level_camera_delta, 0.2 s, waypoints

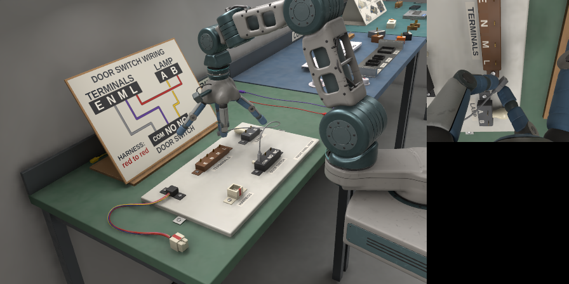R -15 524 1053, 0 100 0, -15 0 99, 5, tips 0 -11 157, 121 0 141, 0 13 158, -118 0 143. Base. Camera 601, -4 47 88, 100 8 0

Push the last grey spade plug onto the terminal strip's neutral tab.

R486510478500467500495t500502499i500500500m500497499r500500500 B500500500
